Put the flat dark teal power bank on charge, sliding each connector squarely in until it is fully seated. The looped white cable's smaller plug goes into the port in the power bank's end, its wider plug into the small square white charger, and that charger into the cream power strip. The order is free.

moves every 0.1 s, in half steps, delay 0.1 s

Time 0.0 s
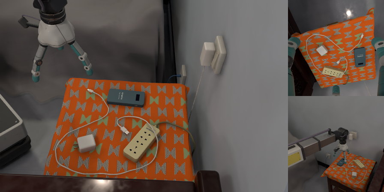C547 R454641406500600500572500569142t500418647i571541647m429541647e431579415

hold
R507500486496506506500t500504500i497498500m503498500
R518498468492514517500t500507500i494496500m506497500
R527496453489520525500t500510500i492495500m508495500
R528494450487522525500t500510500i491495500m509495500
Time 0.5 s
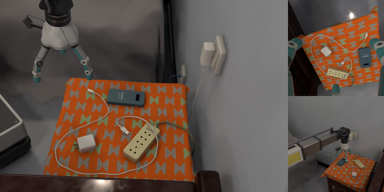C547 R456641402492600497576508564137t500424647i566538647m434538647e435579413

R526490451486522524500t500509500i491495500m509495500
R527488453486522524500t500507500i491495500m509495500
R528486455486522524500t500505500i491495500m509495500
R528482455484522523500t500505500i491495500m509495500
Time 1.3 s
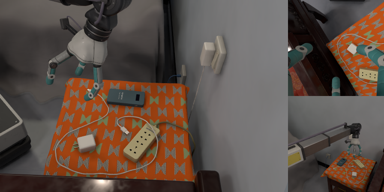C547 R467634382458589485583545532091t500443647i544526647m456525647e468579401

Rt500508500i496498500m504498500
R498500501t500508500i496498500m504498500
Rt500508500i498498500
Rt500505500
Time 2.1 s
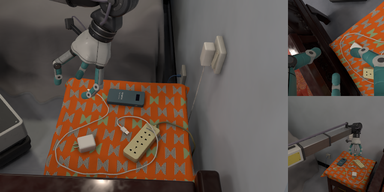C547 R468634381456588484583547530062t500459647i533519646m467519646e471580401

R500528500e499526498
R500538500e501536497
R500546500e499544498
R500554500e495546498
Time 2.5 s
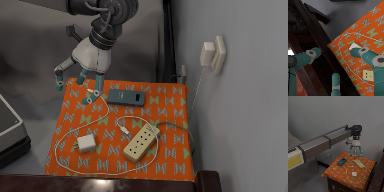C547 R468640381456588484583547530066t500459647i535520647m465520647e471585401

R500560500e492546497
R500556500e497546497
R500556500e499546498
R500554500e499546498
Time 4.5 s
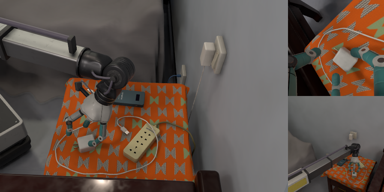C547 R468688381456588484583547530066t500459647i535520647m465520647e471633401

hold
hold
R506500495
R511500491
hold
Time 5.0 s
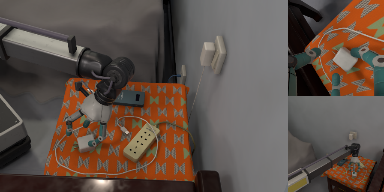C547 R468687381456588484583547530066t500459647i535520647m465520647e472633400

hold
R500500500
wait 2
R500510500e501510497
R500526500e501526497
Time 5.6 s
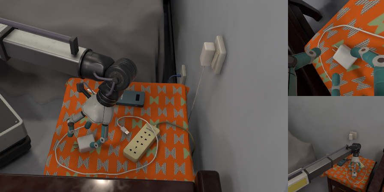C547 R469687380456588484583547530066t500459647i535520647m465520647e473633399

R500542500e499540498
R500548500e499546498
R500542500500502500500e501542497
R500528500e501528497
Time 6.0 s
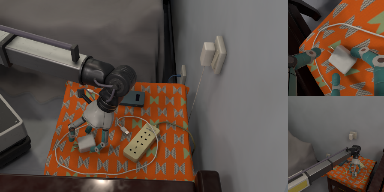C547 R469695380456588484583547530066t500459647i535520647m465520647e473640399

R500510500
hold
hold
hold
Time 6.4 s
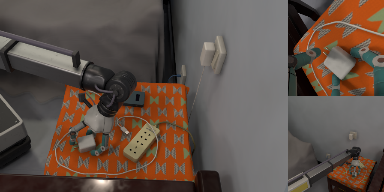C547 R469698380456588484583547529066t500459647i535520647m465520647e473644399

hold
R500502500
R500504500
hold
hold
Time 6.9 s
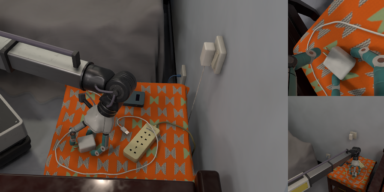C547 R469699380456588484583547529066t500459647i535520647m465520647e473644399

hold
Rt500503500i497499500m502499500
Rt500506500i495497500m505498500
hold
Rt500506500i495497500m505498500
Rt500506500i495497500m504497500
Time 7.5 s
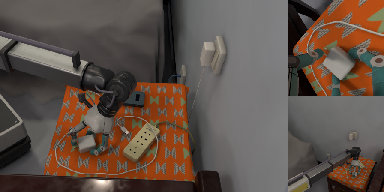C547 R469699380456588484583547529056t500464647i531518647m469518647e473644399

Rt500506500i495497500m504497500
Rt500506500i499500500m500499500
Rt500503499i500500499
Rt500505498i492496497m508497498
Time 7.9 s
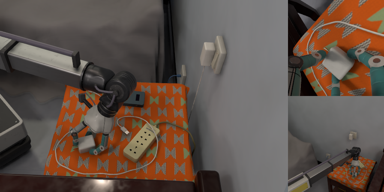C547 R469699380456588484583547529050t500470647i530517648m469517647e473644399

Rt500509496i485491494m515492495
Rt500513495i480489492m520489492
hold
Ri481492493m519492493
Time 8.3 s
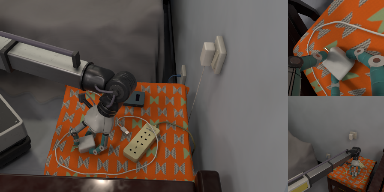C547 R469699380456588484583547529043t500474645i528514646m471514646e473644399

Rt500507498i480494493m520494493
Rm520495493
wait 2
R500500500i480496493m520496493
R500492500e497490499
R500484500e497482499
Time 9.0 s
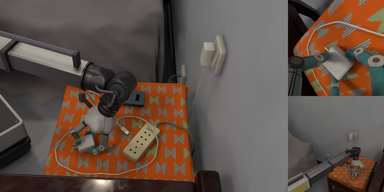C547 R469699380455588484583547529042t500476644i528513646m471514646e473644399

R500482500e497480499
hold
Rt500504498i479496493m520497493
R500500500t500504498i482492493m517493494
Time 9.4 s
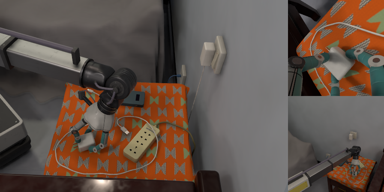C547 R469696380456588484583547529039t500480644i528513646m471514646e473641399

Rt500502499
hold
Rm518495494
R500500500i482497494
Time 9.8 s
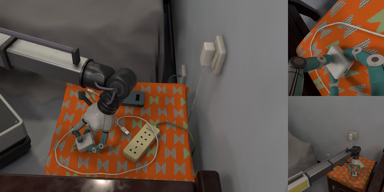C547 R469696380456588484583547529035t500483642i527509645m471511646e473642399

hold
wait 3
R498492501495488504500
R498486501492478510500
R497482503489472514500
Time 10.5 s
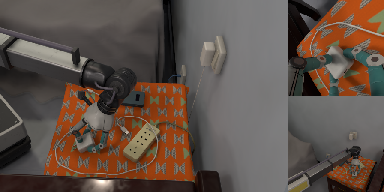C547 R469695380455588482582548531035t500483642i527509645m471510646e473641400

R498482501487472515500
R500478504487472515500
R500476504489474514500
R500474504488474516500
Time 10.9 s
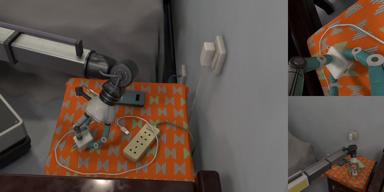C547 R469691380452581465569559542035t500483642i527509645m471510646e474642410

R501472506488474516500
R502472505488476516500
R503470507488476516500
R503468507488476518500
